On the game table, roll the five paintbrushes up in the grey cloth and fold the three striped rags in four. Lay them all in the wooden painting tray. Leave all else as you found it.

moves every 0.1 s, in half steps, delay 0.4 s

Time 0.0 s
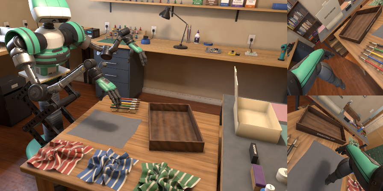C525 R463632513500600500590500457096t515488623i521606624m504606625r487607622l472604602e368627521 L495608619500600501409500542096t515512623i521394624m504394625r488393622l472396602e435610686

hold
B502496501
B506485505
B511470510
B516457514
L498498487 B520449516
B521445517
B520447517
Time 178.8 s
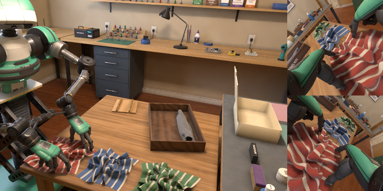C525 R415666425501600502599499488096t515487623i524607624m506610625r490540567l479539560e308630437 L434667463500600498418501557096t515513623i524395624m506388624r490460566l479461559e422600561

Rm500496501
Rt499501500 Lt500501500
Rm500497502
hold
Lm501505502
Rt500499500
Rm500498501 Lm501504501
hold
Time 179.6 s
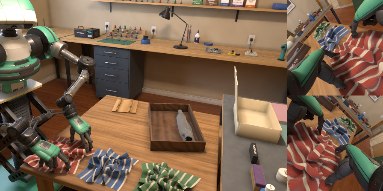C525 R415666425502600501599498488096t515489623i524606624m506605625r490540567l479539560e308630438 L434667463500600498418501557096t515512623i524395624m506394625r490460566l479461559e422600561

hold
Rm500499500
hold
Lm500503501
hold
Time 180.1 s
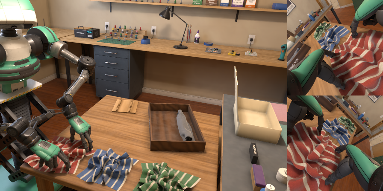C525 R415666425502600501599498488096t515488623i524606624m506605626r490540567l479539560e308630438 L434667463500600498418502557096t515512623i524395624m507394625r490460566l479461559e422600561

Rt501500500
Rm500500501
hold
hold
R500506500 Lm500503501
hold
Rm500500499
L500504500
Rm500501500 Lm500502500
R500504500
Rt499500500
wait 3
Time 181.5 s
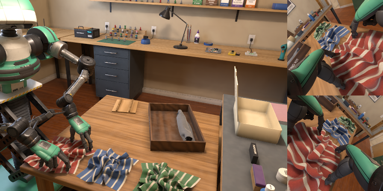C525 R415666425502600501599498488096t516488623i524606624m506606625r490540567l479539560e308630438 L434667463500600498418501557096t515512623i524395624m506394625r490460566l479461559e422600561

R498502501500502500500 L498502501499500498500
R496500501499504496500 L495500503497498495500
R494500500500506494500t501500500 L494498505497498495500m500501501
R491498502500506494500 L493498504497498495500m500499500
R489500503 L490500505497498497500m500498500
R484502504 L487502509
R484502504 L486502511
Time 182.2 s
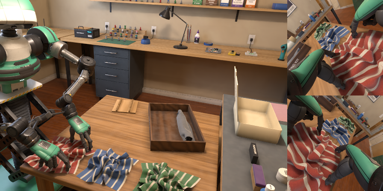C525 R415666425503600501599497487096t514488623i524606624m506607625r490540567l479539560e307631438 L433667463502600497418503557096t515512623i524395624m506395625r490460566l479461559e422600562

R482502503 L485502508
R482502503 L485502508
R482502503 L485502508
R482502503 L487502509
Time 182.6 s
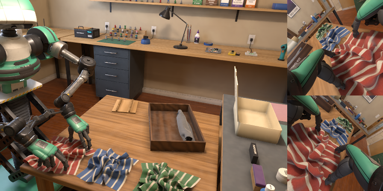C525 R413666425506600501599494484096t515488623i524606624m506606626r490540567l479539560e304631439 L432666464504600495417506555096t515512623i524395624m506394626r490460566l479461559e423601563

R484502504 L485502508
R484502504 L485502508
R484502504 L487502509
L492502506
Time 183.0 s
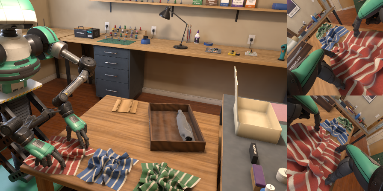C525 R410666426506600501599494484096t515488623i524606624m506606626r490540567l479539560e300630439 L429666466504600495417506555096t515512623i524395624m506394626r490460566l479461559e423602564

hold
R498502499
hold
hold
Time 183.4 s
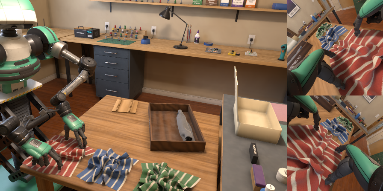C525 R407666427506600501599494484096t515488623i524606624m506606626r490540567l479539560e297630440 L426666468504600495417506555096t515512623i524395624m506394626r490460566l479461559e423602566

Rt500501500
R501500498 L498500499
R500494500500502500500 L498494499500500500500
R498488499 L498488499502498501500t501499500
R498484499499502502500 L501484498
R498486499501502502500t500499500 L500486500499498502500t499500500e505488497
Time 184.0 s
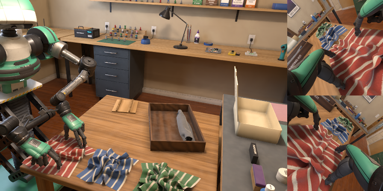C525 R406666427506600501599494484096t515488623i524606624m506606626r490540567l479539560e296630440 L425666468504600495417506555096t515512623i524395624m506394626r490460566l479461559e423602566

L500492500t499501500
hold
hold
hold
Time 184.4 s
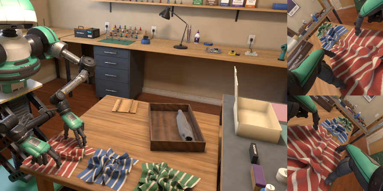C525 R406664427505600501598495483096t515489623i524606624m506606626r490540567l479539560e296630439 L425664468503600496416505554096t516511623i524395624m506394626r490460566l479461559e423602565

hold
R498498501t500507502i500490502m500494500 L498500501t500495502i500506501m500505500
R496498501499502502500t500513502i500484502m500489500 L497498503502498501500t500489502i500512501m500511500
R493498502499504502500t500514501i500485501m500489500 L495498503t500489501i500511500m500511499
R493500502499504502500t500510500i500489500m500489500 L495498503502498501500t500488500m500511500
R491500502500504500500i500490500m500489500 L494500505501496502500t500491499i500507499m500512500
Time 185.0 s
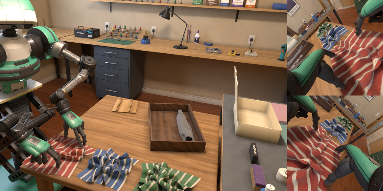C525 R406663427505600501598496483096t515488623i524606624m506606626r490540567l479539560e297629439 L425663468503600496416505554096t515512623i524395624m506394626r490460566l479461559e424601565

R491498502502506501500i500496500m500488500 L494498507t500489500i500511500m500512500
R491498502501506502500t500502498i500496500m500494500 L493498504499498502500t500498500i500502500m500501500
R491498502t500508500i500497500m500495500 L494498505502498501500t500492500i500504500m500502500r500500498l500500499
R491498502499504502500t500501500i500498500m500498500r500500499 L494500505502496501500t500497500i500504500m500504500r500500499l500501500
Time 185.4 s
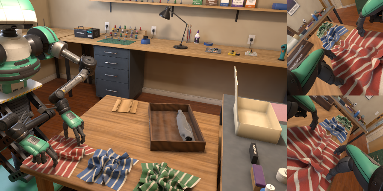C525 R404663427504600501598497481075t515502626i524589626m506594626r490540567l479539560e296629439 L424663468502600497415504553077t515500625i523408625m506406625r490460566l479461559e423601565

R491498502499504502500t500506500i500495499m500495499r500500498l500500498 L494500505t500496500i500505500m500505500l500500501
R491498502501504502500t500502500i500499500m500498500r500500499l500499500 L495500503499498502500t500498500i500501500m500501500r500500501l500500501
R494500500t500503500 L497498503501498502500t500492499i500503499m500503499r500500499l500499499
R494500500500504500500i500501500m500499500r500500501l500500501 L497498503t500499500i500501500m500501500r500500501l500500499
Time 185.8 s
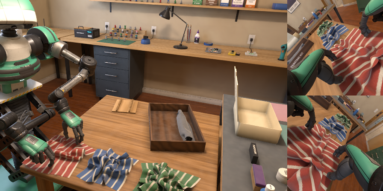C525 R403663428503600501597498477061t515507625i524582626m506583626r490540567l479539560e295630440 L423663469501600497414502551062t515491625i524414625m506414625r490460566l479461559e423601565

Rt500506499i500497499m500497499r500500499l500501499 L497498503500498500500t500495500i500504500m500505500r500500499
R496498501499502502500t500500499i500500499m500500499r500500501l501500500 Lt500503500i500499500m500500501r500500501l500500501
R498498501499502502500t500501500i500501500m500502500 L498500501500498500500i500499500m500499500
R498498501r500500501
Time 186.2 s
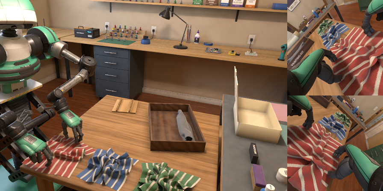C525 R401662428502600502597499475054t515511625i524579625m506580625r490540565l479539559e294630440 L422663470500600498413501550054t515487624i523419625m506418625r490460566l479461560e423601565

hold
hold
hold
R502508499 L500506500
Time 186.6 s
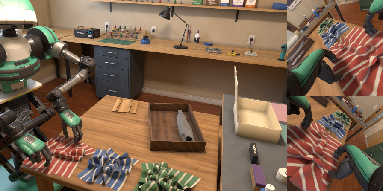C525 R400662428501600501596500473052t515513624i524579625m506579625r490540566l479539560e293630441 L422663471500600498412501548050t515485624i523420625m506421626r490460566l478461560e423601565

R504516499 L502514501
R504518499 L502518501
R502514499 L501514502
R500510500 L499510502
R499508502 L500508500
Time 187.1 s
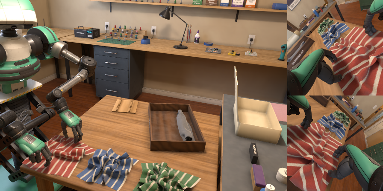C525 R400662428501600501596500472052t515513625i524580625m506581625r490540566l479539560e293630441 L422663471500600498412501548052t515486624i523420625m506419625r490460566l478461560e423602565

L498506499
hold
hold
Rt500503500i500497500m500497500 Lt500497500i500503500m500502500
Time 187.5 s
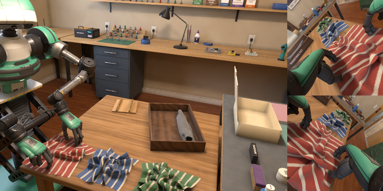C525 R401666428501600501596499473052t515513625i524580625m506581625r490540566l479539560e294630441 L422666471500600498412501548052t515486624i523420625m506420625r490460566l478461560e422603565

R498506499t500509500i500492500m500492500 Lt500491500i500508500m500508500
Rt500512500i500488500m500488500 Lt500488500i500512500m500511500
Rt500512500i500488500m500489500 Lt501488500i500512500m500511500
Rt500511500i500495500m500495500 Lt501490500i500505500
Rt501505499i500496500m500495500 Lt501498500i500504500m500504500
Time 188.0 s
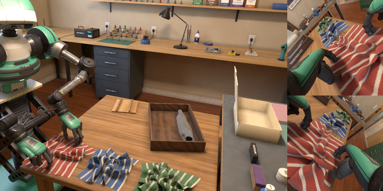C525 R401666428501600501596499473052t515513624i524579625m506580625r490540566l479539560e294630442 L422666471500600498412501548051t515486624i523420625m506420625r490460566l478461560e422603565

Rt501506499 Lt501497500m500503500
Rt501504499m500499500 Lt501501500i500501500m500499500
Rt501508498i499497499m500498499r500500498l500500498 Lt501495499i500502499m500501499r500500499l501500499
Rt501508498i499496499m500497499r500500497 Lt501491498i500504499m500503499r500500497l501500497
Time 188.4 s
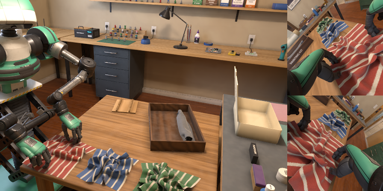C525 R400666428501600501596500473029t514523625i524567625m506568625r490540566l479539560e294630441 L421666471500600498412501548028t514475624i524433625m506432625r490460566l478461560e422603565

Rr500500497l501500497
Rr500500497 Lr500500497l501500497
Rt500502500m500499500r500500497l501501497 Li500502500m500502500r500500497l501500498
Ri500499500r500500497 Lt500498500r500500497l500500498
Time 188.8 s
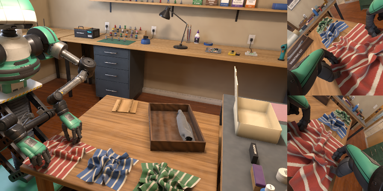C525 R401666428501600501596499473022t515528624i524564625m506565625r490540566l479539559e294630442 L422666471500600498412501548026t515474624i524434625m506433624r490460566l479461560e422603565

Rm500499500r500500497l500500498 Lt500498500m500502500r500500497l500500498
Ri500499500r500500497l500500498 Lt500498500i499502500r500500497l500500498
Rt500499501r500501498 Ll500499498
Rt499498501m500501501l500501499 Lt500501500i500501500r500499498
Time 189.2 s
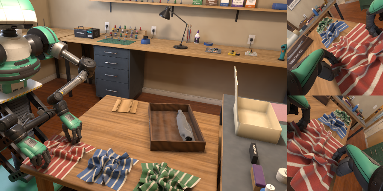C525 R401666428501600501596499473013t516534622i523561624m506562624r490540562l480539556e293630442 L422667471500600498412501548014t516467622i524438624m506437624r490460562l479461556e422603565

Rt499497501i501500501r499502501l500501501 Lt500502501m500500501r499498500
Rt499496501r499501502l500500502 Lt500503501l500500501
Rr500500503l500500503 Li500499501m500499501r500500503l500500502
Rr500500503 Ll500501503
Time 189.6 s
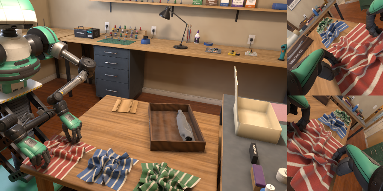C525 R401666428501600501596499473011t516535623i523561624m506561624r491540558l479540553e293630442 L422667471500600498412501548011t516465623i523440625m506438624r490460559l479460553e422603565

Rr500500503l501499502 Lt500503501r500501503
Ri500501500 Lr500500503l501501502
Rt500498501l500499501 Ll501500502
Rr500500501l500500501
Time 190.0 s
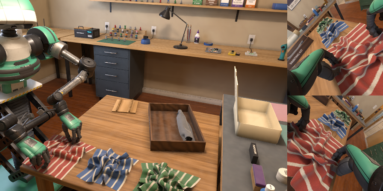C525 R401666428501600501596499472013t515533623i524560625m506562624r490541561l478540555e293630442 L422667471500600498412501548013t516467623i523440625m506438624r490459560l478460554e422603565

R500504500 Lr500500501l500500501
Rt500499500r500500501 Lt500499500i501500500m500501500l500500501
Rt501506498i499496499m500497499 Lt500493498i500503499m500503499
Rt501513496i499493498m500493498r500500498l500501498 Lt501486496i499507498m500507498r500500498l500499498
Rt502518494i499491497m500491497r500500497l501500497 Lt502482494i498509497m500509497r500500497l501500497
Rl501501498 Li499508497l501499498
Rt501510496i499494498m500495498r500500497l501501498 Lt501489496m500505498r500500497l501499498
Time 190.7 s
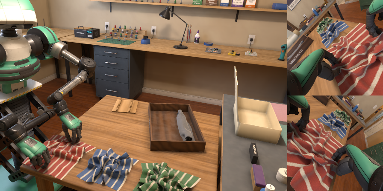C525 R401666428501600501596499473014t515533624i524561625m506562625r490541564l479539558e294630442 L422666471500600498412501548014t515468624i523440625m506438625r490459564l479461558e422603565

Rt501510496l500500498 Li499507498l500500498
Ri499493498m499495498r500500497l500500498 Lt501489496m499505498r500500497l500500498
Rt501511496r500501497l500500498 L500500500t501488496i499508498m499506498r500499497l500500498
R500500500m499494498l500501498 Lt501488495l500499498
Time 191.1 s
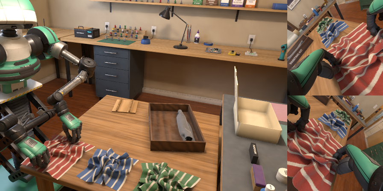C525 R401666428501600501596499473000t516542621i523556623m506556623r490541562l479540556e294630442 L422667471500600498412501548000t516458621i523444624m506445623r490459561l479460556e422603565

Ri498493498r500501498l500501498 Lt501487495i499509497m500506498l500499498
Rt501512496i498492498r499501498 Lm500507498r499499499
Rt501512495m500495498l500501499 Lt501486495m500507497r499499499l500499499
Rt501513495i499491497m500495498r500501499 Li498509497
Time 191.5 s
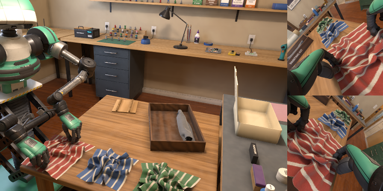C525 R401666428501600501596499472000t516542621i523555624m506555623r490541558l479540553e293630442 L422667471500600498412501548000t516458622i523445624m506445623r490459558l479460553e422603565

Rm500494498 Lm499507497r500499499
Rt501514495r500501500 Lt502485494
Li498510497
Rt501514494i498491497m500494497 Lm500508496
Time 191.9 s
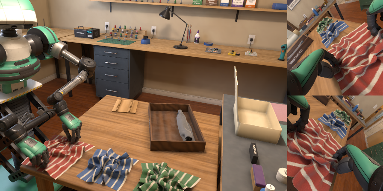C525 R401666428501600501596499472000t516542622i523555625m505554623r490542556l478541551e294630442 L422667471500600498412501548000t516458622i524446624m506446624r490458557l478458551e422603565

Rt501515494m500493497
R500496500 L501498502t502484493i497509496
R500490500 L501490502m499508496
R501482498500502500500i497490497 L501482502
R501476498i497490496 L501476502500498500500i498510496
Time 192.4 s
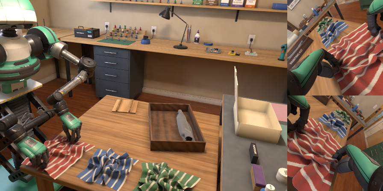C525 R401666428501600501596499472000t516543622i524554625m506553624r490543556l478542551e294630442 L422667471500600498412501548000t516458623i524447625m506446624r490457556l478458551e422603565

R499474498500504500500t502516493 L501476502
R498476499m499493497 L502476501e507484498
R500478500500502500500 L502478501
R501480498500502500500 L501480502500498500500
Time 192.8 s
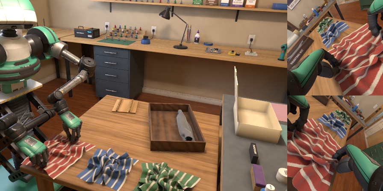C525 R401664427501600502596500472000t516542623i524554625m506553624r490543556l478542551e294630441 L422665471500600498412501548000t515458623i523447625m506446624r490457556l478458551e423603566

R501486498 L501486502
R500492500
L500498500
hold
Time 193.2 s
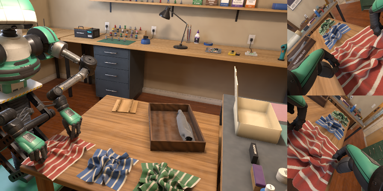C525 R400660427501600501595500470000t515542623i523554625m505553624r490543556l478542551e294630440 L422660471500600498412501547000t515458623i524447625m506447624r490457556l478458551e424600566

hold
hold
R500490500 L501488502
R502482501500502500500 L503476503501498498500
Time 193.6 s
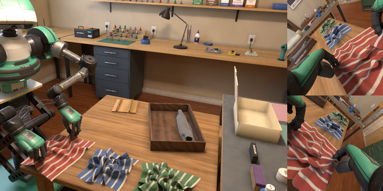C525 R401657427501600501595500469000t515542623i523554625m505552624r490543556l478542551e295630440 L422658472500600498411501547000t515458623i524447625m506447624r490457556l478458551e424599566

R502474501499504498500 L503466503
R501474502 L503466505
R501474502498502499500 L503464505501498498500
R503472503498502499500 L503464505
R501472502498504499500 L505464504501498498500
R502472501 L507466506e508480502
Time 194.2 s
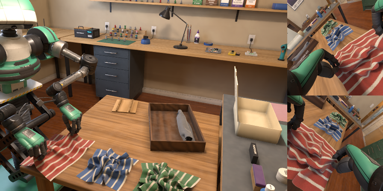C525 R401654427502600501595499468000t515542623i523554625m505552624r490543556l478542551e296629439 L423654472501600498411502546000t515458623i524447625m506447624r490457556l478458551e425598566

R503472503498504499500 L507466506501500498500
R505472506499504498500 L508466509
R504472507 L508466509501500498500
R504472507501504498500 L508466509499500498500
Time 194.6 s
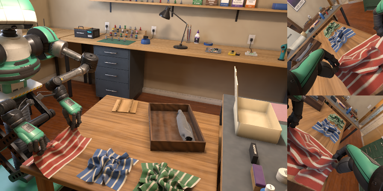C525 R401649427502600500594498467000t515542623i523554625m505552624r490543556l478542551e297629438 L424647473502600498411502545000t515458623i524447625m506447624r490457556l478458551e426595567

R506472508499504498500 L509468511499500498500
R508474509499504498500 L511468514499500498500
R507474510499504498500 L513468514
R507474512499504498500 L513470514499502498500
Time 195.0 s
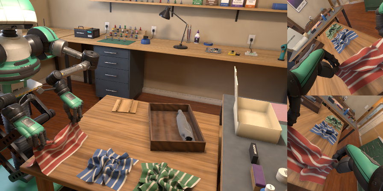C525 R402643428504600499593496464000t515542623i523554625m505552624r490543556l478542551e300629437 L425639474503600498411504545000t515458623i524447625m506447624r490457556l478458551e427592568

R507474512499504498500 L513470514
R507474510499504498500 L514470515499502498500e506480516
R507476510499504498500 L513472514
R505478510498504499500 L513472514499502498500
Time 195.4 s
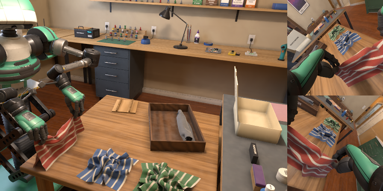C525 R404637430505600498592494461000t515542623i523554625m505552624r490543556l478542551e303629436 L428633477505600497411505545000t515458623i524447625m506447624r490457556l478458551e429589571

R505482510500504500500 L509478511
R504484507 L508482509
hold
L502496501501500498500
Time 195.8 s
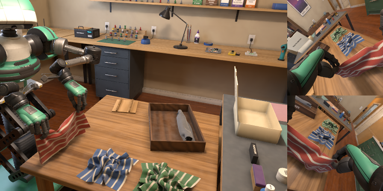C525 R405632432507600497591492458000t515542623i523554625m505552624r490543556l478542551e307629436 L431627480507600496411508546000t515458623i524447625m506447624r490457556l478458551e430586575

R500500500
hold
hold
R500498500499500498500
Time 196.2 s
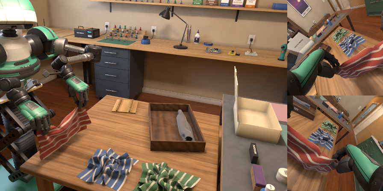C525 R406629434507600497590492457000t515542623i523554625m505552624r490543556l478542551e310629435 L432623482507600496412508546000t515458623i524447625m506447624r490457556l478458551e430584578

hold
R498500499500500500500
hold
hold
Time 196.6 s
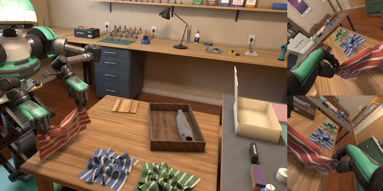C525 R406629434507600497590492457000t515542623i523554625m505552624r490543556l478542551e310629435 L432623482508600496412509546000t515458623i524447625m506447624r490457556l478458551e430584577

hold
hold
hold
hold
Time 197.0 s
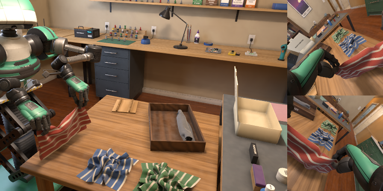C525 R406629434508600496590492457000t515542623i523554625m505552624r490543556l478542551e309629435 L432623482508600496412509546000t515458623i524447625m506447624r490457556l478458551e430584577

hold
hold
hold
hold
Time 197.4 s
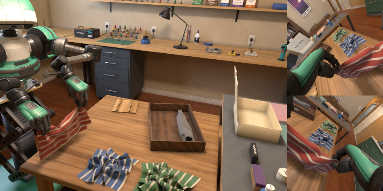C525 R406629434508600496590492457000t515542623i523554625m505552624r490543556l478542551e309629435 L432623482508600496412509546000t515458623i524447625m506447624r490457556l478458551e430584577

hold
R503500505500504500500 L512500501500506500500
R508500509498508499500 L525500501498510499500
R511500512498512499500 L539500501498514499500
R513500512499516498500 L548500499498518499500
R513500514499518498500 L554500499499520498500
R514500515498516499500 L554502499497522497500e500492529
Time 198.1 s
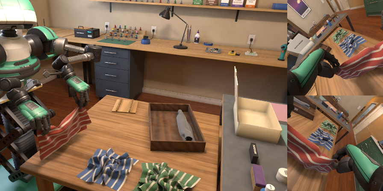C525 R406629434508600496589492455000t515542623i523554625m505552624r490543556l478542551e310629435 L434623482508600496413509549000t515458623i524447625m506447624r490457556l478458551e430584578

R514500515498516499500 L556502500497522497500
R514500515499518498500 L556500500496522499500
R515500519499520498500 L550502500496520499500i497509496
R520500523499524498500 L546500499497516497500
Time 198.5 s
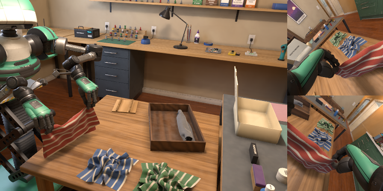C525 R409630436508599494584490447000t515542623i523554625m505552624r490543556l478542551e314630437 L443623482508600494419510558000t515458623i524447625m506447624r490457556l478458551e430584584

R524500524498526499500 L542500498499516498500
R526502524498526499500 L542500498498516499500
R528502525497526497500 L543502496496518499500
R530502527497526497500 L545502494497518497500
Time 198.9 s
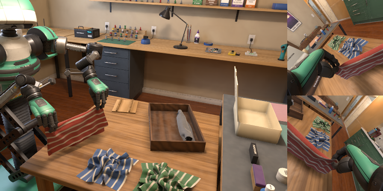C525 R412630440509599492576488436000t515542623i523554625m505552624r490543556l478542551e320631440 L454624481508599491429512570000t515458623i524447625m506447624r490457556l478458551e430583588

R533502528496526499500 L546502493497518497500
R535502529496526499500 L546500491496518499500
R533502528497524497500 L549502489496518499500
R532504526497520497500 L551502488496520499500e503496476
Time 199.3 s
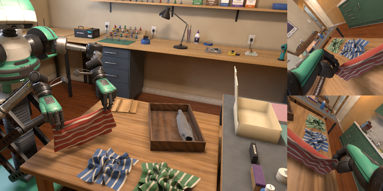C525 R418630445509599489561486422000t515542623i523554625m505552624r490543556l478542551e331633445 L464625481508599488440514579000t515458623i524447625m506447624r490457556l478458551e430584589

R529504523496518499500e538504549 L551504488497520497500
R527502520496518499500e534508562 L552502486497520497500
R525500520497516497500e530504561 L550500487497520497500
R524502519496514499500e527500552 L549500489497520497500
